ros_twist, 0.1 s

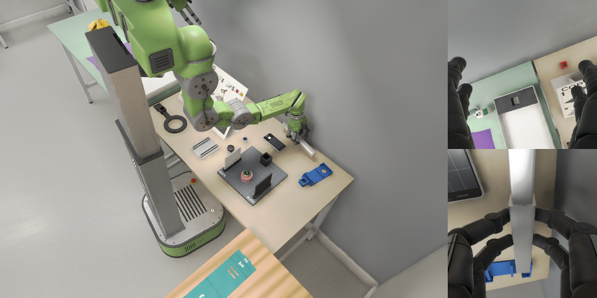R 580 -264 62, 15 -18 -97, 99 5 14, 19, tips 19 -17 145, 18 18 145, -18 18 145, -18 -17 145. L 386 444 441, 60 11 -79, -18 -95 -26, 126, tips 18 74 147, 18 -74 147, -18 -74 147, -18 74 147. Base. Camera -234 -891 1203, 32 53 -79, 85 -52 0

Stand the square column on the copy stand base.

right_twist: {linear: {x: -0.012, y: 0.011, z: 0.116}, angular: {x: 0.34, y: -0.43, z: -0.33}}
right_gripper: {position: 0.005}
right_thumb: {thumb_x: 0.000, thumb_y: 0.000, thumb_z: 0.000}
right_index: {index_x: 0.000, index_y: 0.000, index_z: 0.000}
right_middle: {middle_x: 0.000, middle_y: 0.000, middle_z: 0.000}
right_ring: {ring_x: 0.000, ring_y: 0.000, ring_z: 0.000}
left_twist: {linear: {x: 0.000, y: 0.000, z: 0.000}, angular: {x: 0.00, y: 0.00, z: 0.00}}
left_gripper: {position: 0.126}
left_thumb: {thumb_x: 0.000, thumb_y: 0.000, thumb_z: 0.000}
left_index: {index_x: 0.000, index_y: 0.000, index_z: 0.000}
left_middle: {middle_x: 0.000, middle_y: 0.000, middle_z: 0.000}
left_ring: {ring_x: 0.000, ring_y: 0.000, ring_z: 0.000}
cmd_vel: {linear: {x: 0.000, y: 0.000}, angular: {z: 0.00}}
